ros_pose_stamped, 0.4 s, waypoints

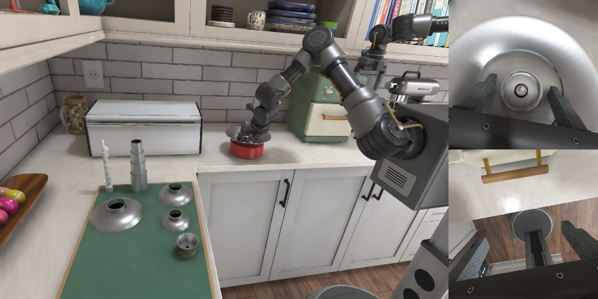R 457 4 338, 0 0 -100, 0 -100 0, 110. L 544 475 74, 61 4 -79, 7 -100 0, 78. Camera -456 883 532, 86 -26 -44, -25 -97 8
right_pose: {position: {x: 0.4569, y: 0.0044, z: 0.3378}, orientation: {x: -1.000, y: 0.000, z: 0.000, w: 0.000}}
right_gripper: {position: 0.1100}
left_pose: {position: {x: 0.5438, y: 0.4746, z: 0.0737}, orientation: {x: -0.946, y: -0.033, z: -0.323, w: 0.010}}
left_gripper: {position: 0.0781}

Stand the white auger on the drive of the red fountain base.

right_pose: {position: {x: 0.4570, y: 0.0044, z: 0.3378}, orientation: {x: -1.000, y: 0.000, z: 0.000, w: 0.000}}
left_pose: {position: {x: 0.5422, y: 0.4786, z: 0.1110}, orientation: {x: -0.946, y: -0.036, z: -0.323, w: 0.010}}
